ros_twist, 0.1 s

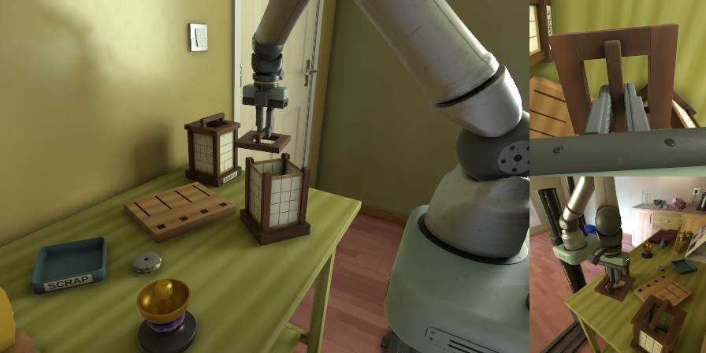R 540 -160 192, 0 -1 -100, -98 -19 0, 13. Base. Camera 122 605 442, 43 -81 -40, -87 -49 4

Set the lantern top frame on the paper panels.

twist: {linear: {x: -0.122, y: 0.221, z: 0.106}, angular: {x: 0.00, y: -0.04, z: -1.22}}
gripper: {position: 0.000}
cmd_vel: {linear: {x: 0.000, y: 0.000}, angular: {z: 0.00}}
